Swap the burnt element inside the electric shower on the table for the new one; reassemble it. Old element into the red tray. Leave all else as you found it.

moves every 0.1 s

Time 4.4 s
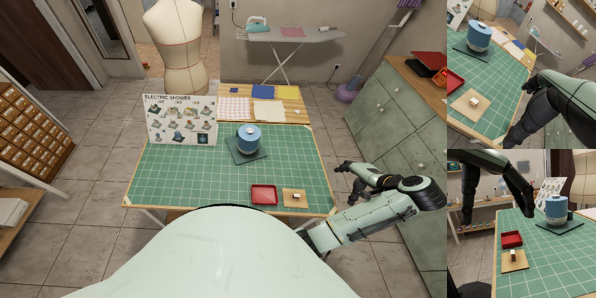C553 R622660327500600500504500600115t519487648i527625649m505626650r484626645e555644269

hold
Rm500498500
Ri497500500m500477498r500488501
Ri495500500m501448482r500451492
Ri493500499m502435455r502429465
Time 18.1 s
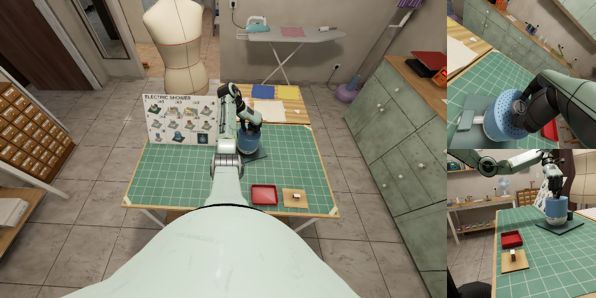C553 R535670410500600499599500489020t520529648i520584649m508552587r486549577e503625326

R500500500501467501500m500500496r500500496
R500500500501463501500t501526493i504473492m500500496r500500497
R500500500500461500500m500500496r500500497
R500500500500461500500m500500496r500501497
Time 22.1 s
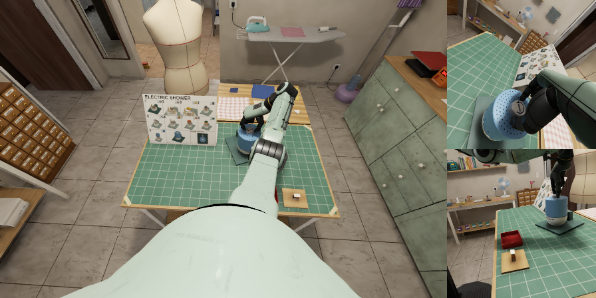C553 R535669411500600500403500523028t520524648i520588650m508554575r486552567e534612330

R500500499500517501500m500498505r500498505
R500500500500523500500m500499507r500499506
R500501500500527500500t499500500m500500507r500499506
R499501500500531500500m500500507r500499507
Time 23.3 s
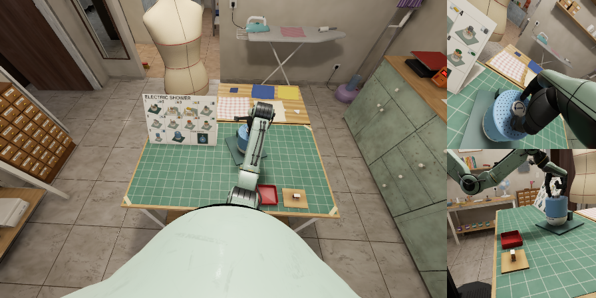C553 R535669410499600500518500598030t519522648i520590650m508552589r486548579e516644303

R500501500500536499500
R500500501499536499500
R500500501499536499500
R499500501499536499500
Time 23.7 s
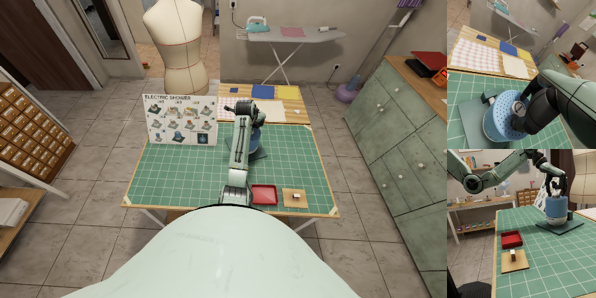C553 R535669410498600501568501574030t519522648i520590650m508552589r486548579e509644305

R499501500499537499500
R500500500499539499500
R500500500499540499500
R499500500498540499500
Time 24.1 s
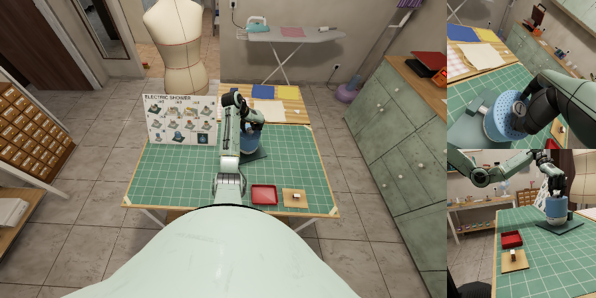C553 R535669410499600502597501522030t519522648i520590650m508552589r486548579e504637314

R500500500498538499500
R500499501498535499500
R500499500498532500500
R500498499499528500500
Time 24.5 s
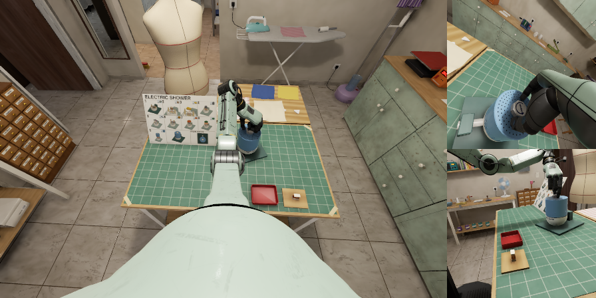C553 R535669410500600501596500470030t519522648i520590650m508552589r486548579e503623328

R500499500500524500500
R500499500500522500500
R500499499499516500500
hold
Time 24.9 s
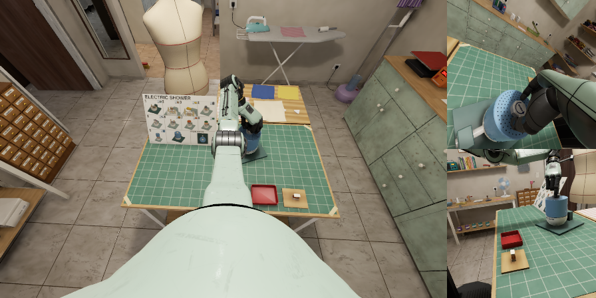C553 R535669410500600500584500445030t519522648i520590650m508552589r486548579e504609337

hold
hold
R500502500t500502500i500499500
R499503500t500505500i500496500
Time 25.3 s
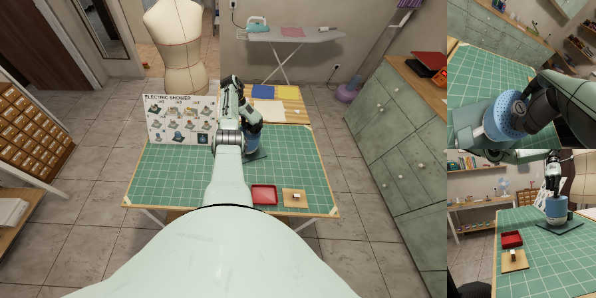C553 R535670410500600500584500445029t520523648i520590650m508552589r486548579e504608338

R499502501500499500500
R500501500500498500500t500504500i500496500
Rt500503500i500496500
R500500500500499500500t500503500i500496500
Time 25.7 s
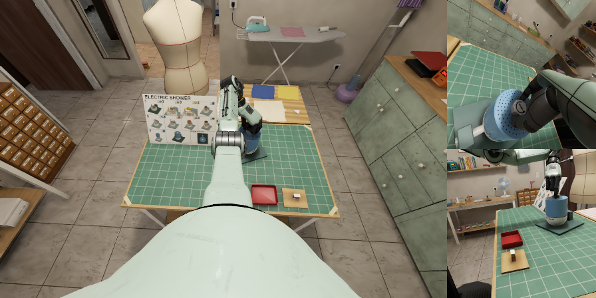C553 R535670410500600500585500447023t520527649i520586650m508552589r486548579e504610337

Rt499500500i499500500
R500500500500497500500t500510498i501491498m500500498r500501499
R500500500500489501500t502520495i503480495m500500496r500500496
R500500500500481500500t502527492i504473492
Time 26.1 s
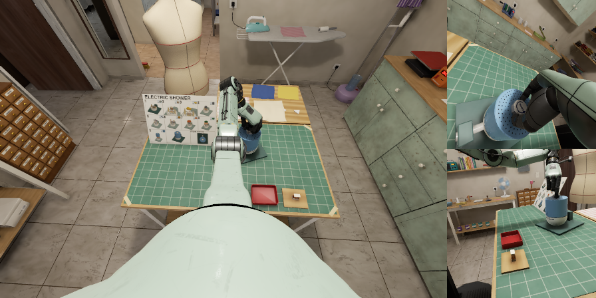C553 R535670410499600500591501457020t520529648i520584649m508553587r486549577e504613335

R500499499500477500500t502522494i504477494m500500496r500500496
R500499500501474500500t501520495i503480495m500500496r500500497
R500500500501470500500t501522494i504478494m500500496r500500497
R500500500500466500500t501526493i504474493m500500496r500501497
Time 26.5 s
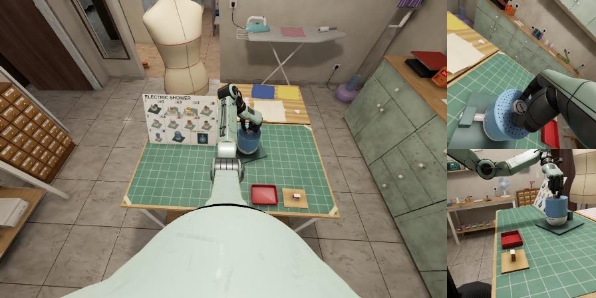C553 R535670410499600500600501499020t520529648i520584650m508553582r486548573e503628324

R500500500500464500500t501527492m500500496r500501497
R500500500501462500500r500501497
R500500500501461500500t502527492i504474492m500500497r500501497
R500500500500462500500
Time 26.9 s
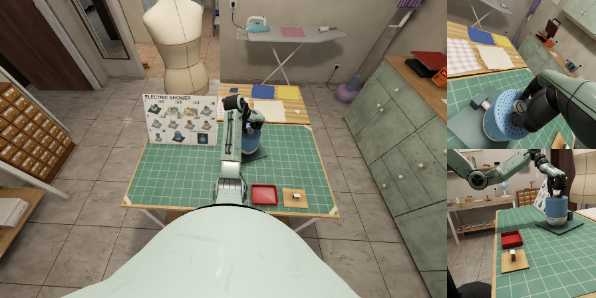C553 R535670410500600500583500555019t520529648i520584650m508553578r486550569e505640311

R501500500500463501500m500501498r500501498
R501500500501463501500
R501500500501464501500
R501500500500464501500
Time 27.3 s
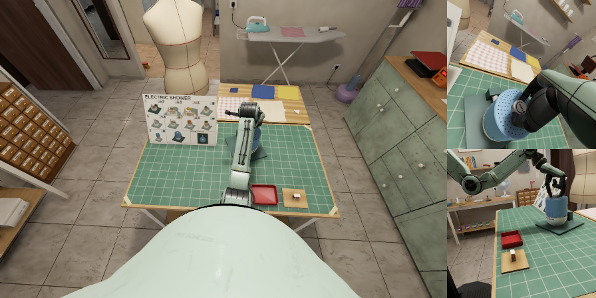C553 R535670410501600500541500591020t520529648i520583650m508554576r486551568e511645303

R501500501500464501500
R501500501500464501500
R500500501500464501500
R500500501500464501500
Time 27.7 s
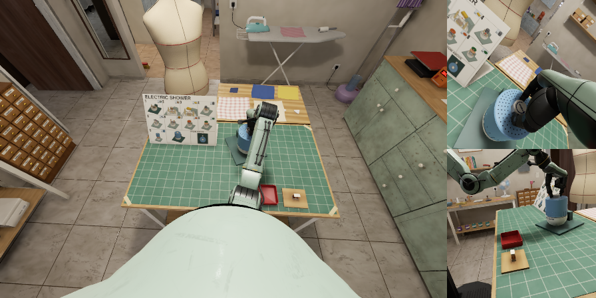C553 R535670410501600500487500599020t521529648i520583650m508554576r486551568e518644304

R501500501500463502500
R501500501499463502500
R500500501499462501500
R500500501499462501500
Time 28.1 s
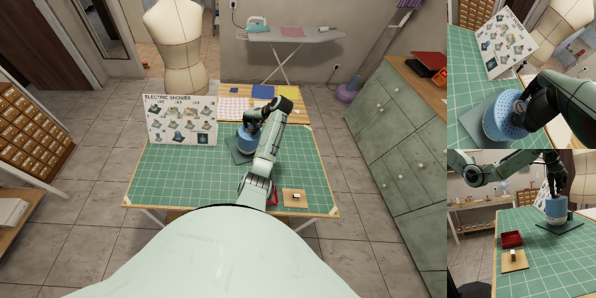C553 R535670410501600500435500576020t521529648i520583650m508554576r486551568e526635312

R500500501499463501500
R500500501499467501500
R500500501499471501500
R500500501499474501500
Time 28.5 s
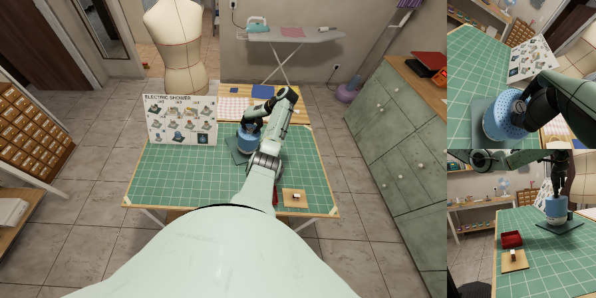C553 R535670411500600501407500536020t522529648i520583650m508554576r486551568e532621324

R500500501499480501500t499527492m500501499r500501500
R499500501499486500500
R499500501499489500500
R500500501499489500500
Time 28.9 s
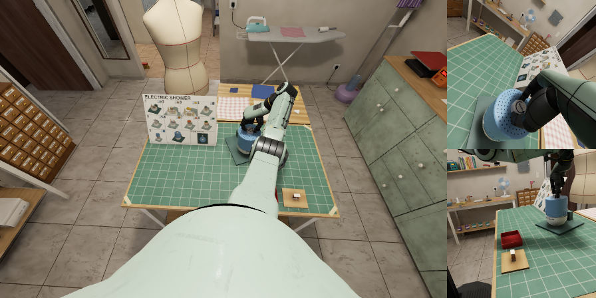C553 R535670411500600501401500515020t522529648i520583650m508555575r486552568e534610331

R500500501499489500500
R500500501499489500500
R499500501500490500500
R499499500500494500500
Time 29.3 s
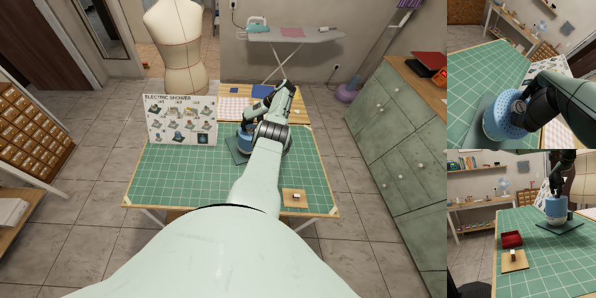C553 R535670411500600501400500500020t522529648i521583650m508555575r486552568e535599337

hold
hold
R500499500t498519495i502482495
R500499500499501501500t499506499i500495499
R500497500t500499500i500501500
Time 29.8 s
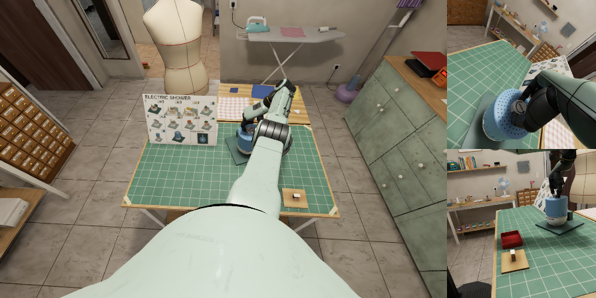C553 R535670411500600501400500499021t521529648i520584650m508555575r486552568e536598337

R500496500499503500500
R500497500499508500500t500499500
R500498499499513500500t500499500i501500500
R499500499499515500500t500497500i500502500
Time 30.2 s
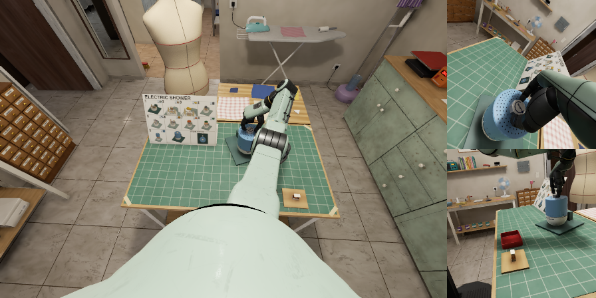C553 R535668410500600500401500511024t522527649i520586650m508555575r486552568e535606332

R499500499500515500500t499494500i499505500m500499505r500498504
R500501499500514500500t499495500m500498508r500499506
R500501499500517500500t498497500i499502500m500498509r500499506
R499500500500524500500m500499508r500499507
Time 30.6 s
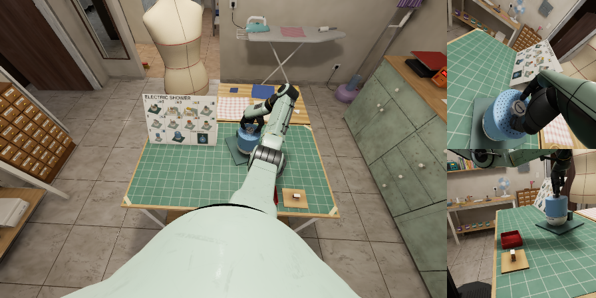C553 R535668410500600500406500535030t521522649i520590650m508553583r486550573e533618325

R499500500500528500500m500500506r500499506
R500501500500532500500r500499505
R500501500500537500500m500500502
R499501500500539500500
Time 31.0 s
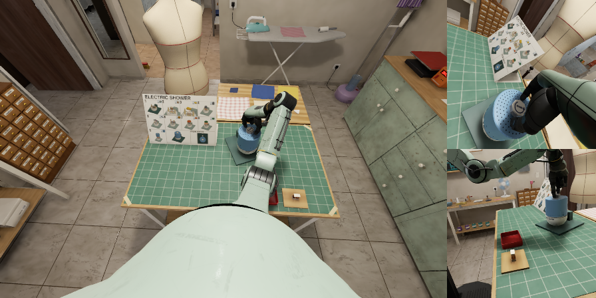C553 R535668410500600500435500576030t520522649i519590650m508552589r486549579e528633314

R499501500500538500500
R500500500500537499500
R500500500500537499500
R500501500500536499500
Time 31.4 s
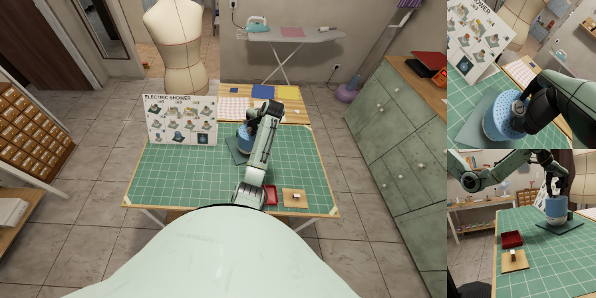C553 R535668410499600500487500599030t520522649i519590650m508552589r486549580e520642305

R499501500500536499500
R499500501500536499500
R500500501500536499500
R500500501500536499500
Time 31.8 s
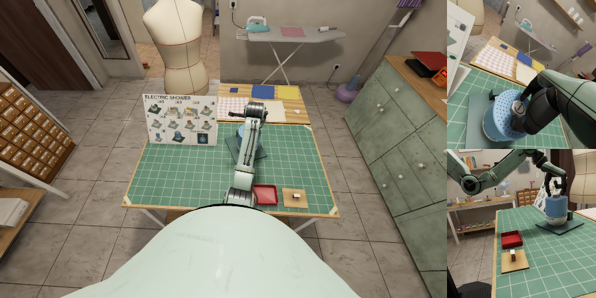C553 R535668410499600501542500591030t520522649i519590650m508552589r486549580e512645303

R499501500499537499500
R499501500499537499500
R500500501499538499500
R500500501498539499500
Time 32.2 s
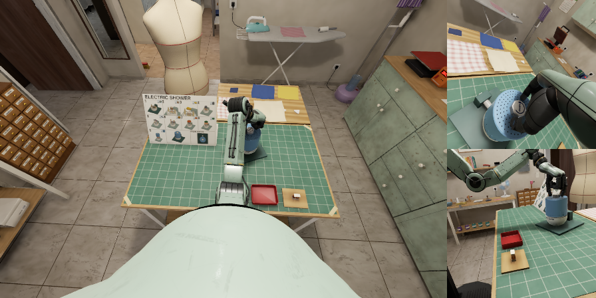C553 R535668410498600502585500553030t520522649i519590650m508552589r486549580e506641309

R499500500498539499500
R499500500498539499500
R500499500498536499500
R500499500499523499500
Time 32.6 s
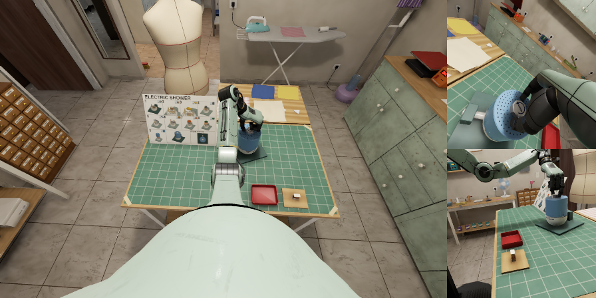C553 R535669410499600501600501497030t520522649i519590650m508552589r486549580e503630322

R500499500499508500500
hold
hold
R499502500t500502500i500499500
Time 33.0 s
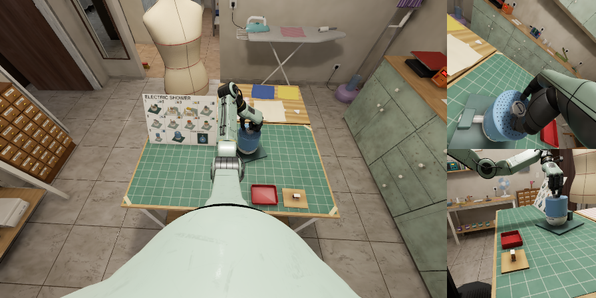C553 R535668410499600500599501490030t520522649i519590650m508552589r486549580e503627325

R499504501t500505500i500495500
R499503500500499500500
R500501500500498500500t500505500i500495500
Rt500504500i501495500
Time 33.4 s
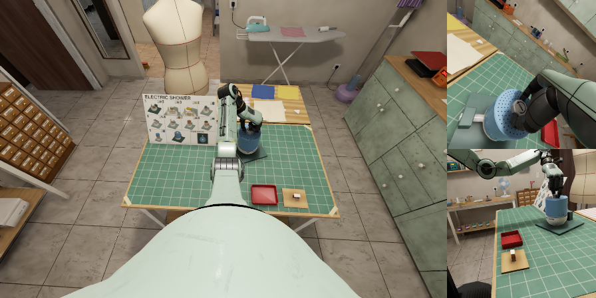C553 R535670410500600500600500492024t520526649i519586650m508552589r486549580e503628324

R500500500500499500500t500504500
Rt500504499i501495499
R500500500500496500500t501515497i502485497m500500497r500500497
R500500500500483500500t502525493i504475493m500500496
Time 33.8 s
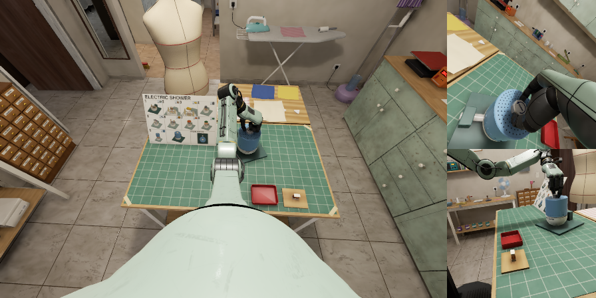C553 R535670410500600500600500495021t520528649i520584650m508552588r486549579e503629323

R500500500500470500500t502527492i504473492r500500496
R500500500500463500500t502528492i504472492m500500496r500500497
R500500500500461500500m500500496r500500497
R500500500500462501500m500500496r500500497
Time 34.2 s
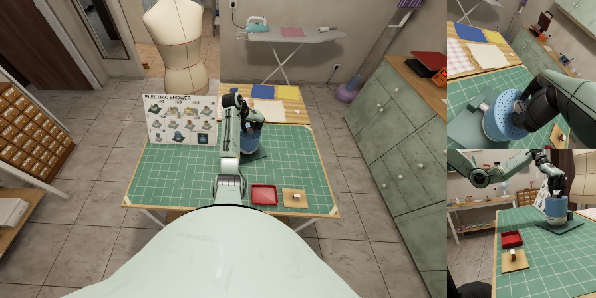C553 R535669411500600499589500546020t520529649i520583650m508552583r486549575e505639312

R501500500501462501500m500500496r500501497
R500500499501462501500
R500500499500464501500m500500496r500501497
R501501500500464501500
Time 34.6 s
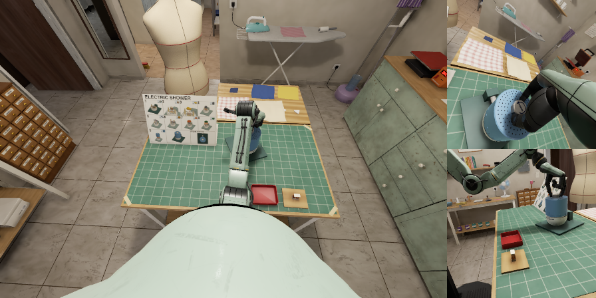C553 R535669410500600499550500587020t521529649i520583650m508552579r486550571e511645304

R501501500500464501500m500501497r500501497
R501501500500465501500
R501501500500464501500
R501501500500463501500m500501500r500501499
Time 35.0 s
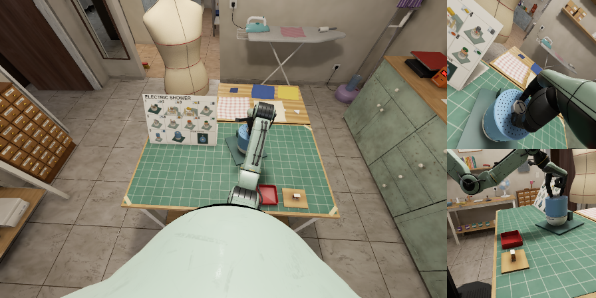C553 R535669410501600500496500600020t521529649i520583650m508553576r486551568e518644304

R501501500499463501500
R501501500499462501500
R501501500499461501500
R501500500499462501500
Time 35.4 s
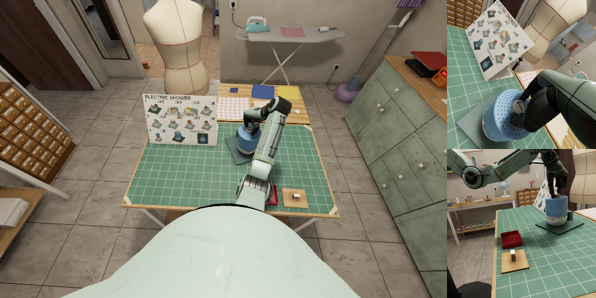C553 R535669410501600500442500581021t521529649i520583650m508554576r486552568e526635312

R501500500499464501500
R501500500499469501500
R501500500499476501500
R500499500499480500500
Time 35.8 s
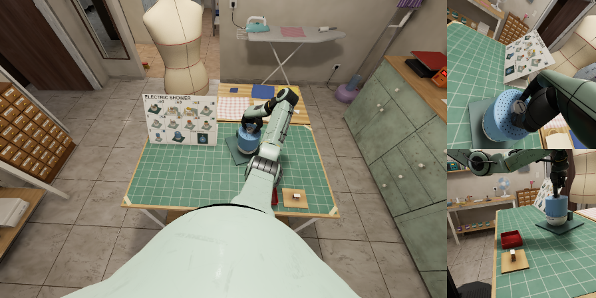C553 R535669410500600500411500546020t521529649i520583650m508554576r486552568e532623322

R500499500499482500500
R500499500499482500500
R500498500500482500500
R500498500500486500500
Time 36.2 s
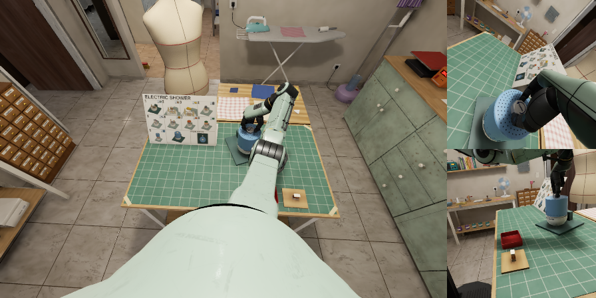C553 R535669410500600500402500519020t521529649i520583650m508554576r486552568e534611330

hold
R500498499
hold
hold
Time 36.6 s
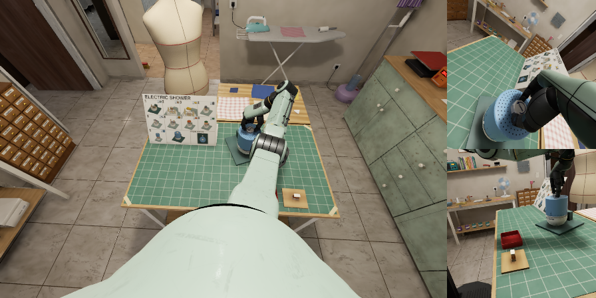C553 R535668410500600500401500514020t520529649i520583650m508554576r486552568e535608332

hold
R500487500
R500473500
R500460500500501500500
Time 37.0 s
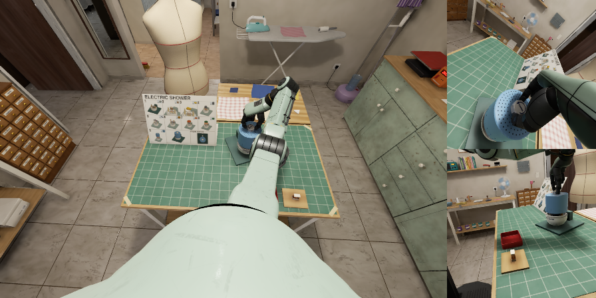C553 R535663410500600500401500514020t520529649i520583650m508554576r486552568e534608331

R499453500500502500500
R497459499500503500500t501528492i505472491
R492471497499505500500
R484485494499509501500
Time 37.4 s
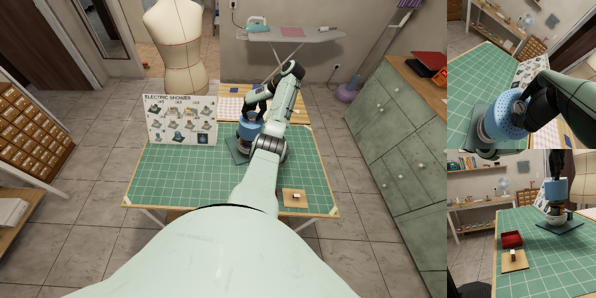C553 R534645410500600500402500519020t520529649i521583650m508554576r486552568e534609332

R475495490500512501500
R469500487500514500500
R467501487499516500500
R466503486499517500500
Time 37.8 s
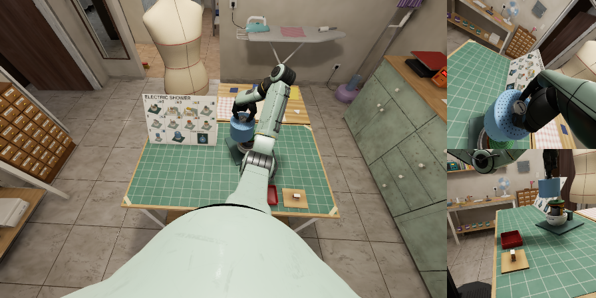C553 R521644405500600500408500540020t519529648i521583650m508554576r486552568e527623324

R465506486500517501500
R466514487500517501500
R468523487500516500500
R473534489500513500500
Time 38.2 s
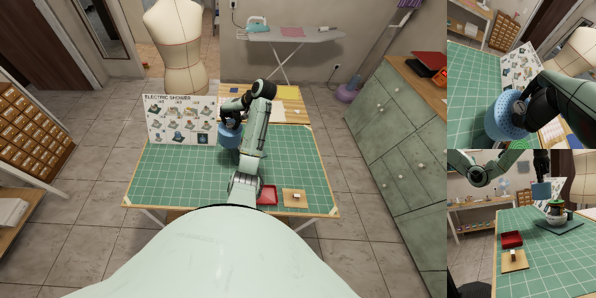C553 R506651399500600500422500562020t519529648i521583650m508554576r486552568e516638312

R478542492500510500500t504528492
R482547493500508500500
R484548493500507500500
R485548493500507500500
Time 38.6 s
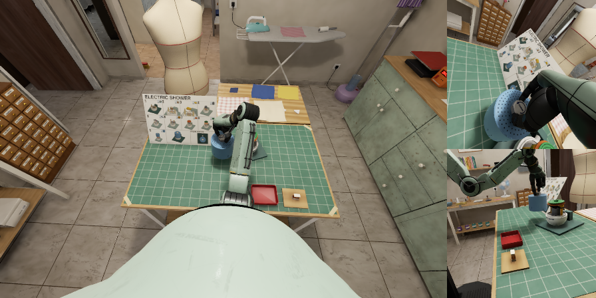C553 R497671395500600499431501573020t519529649i521583650m508554576r486552568e509648299

R486547494501507500500
R491539496501504500500
R497528498
R501515500
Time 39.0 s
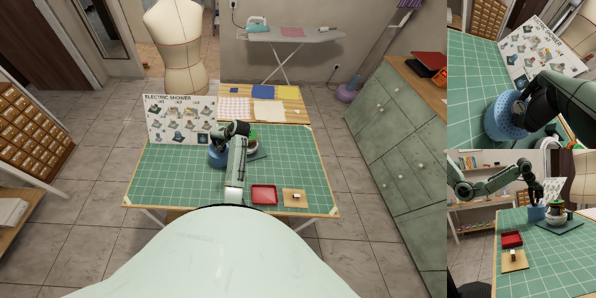C553 R493688394500600500436500577020t519529649i521583650m508554576r486552568e507652291

R501505500
R500500500500501500500t504528492i503473491
hold
R500500500500500500500
